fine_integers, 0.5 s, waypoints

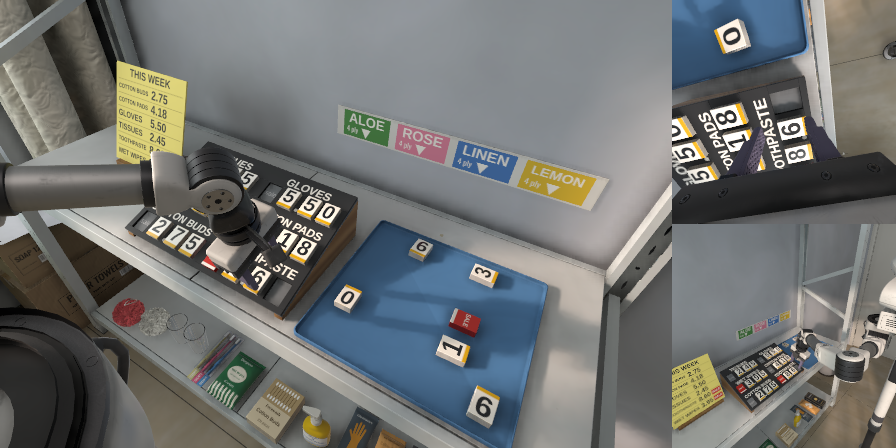R 600 167 83, 27 -1 -96, -96 3 -27, 54. Base. Camera 277 -149 567, 66 36 -66, 50 -87 2
59954,16740,8319,-20475,21061,-2858,5398,0,0,0

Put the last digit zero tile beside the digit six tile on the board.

66094,5246,7307,-22000,22145,-358,5398,9,10,1
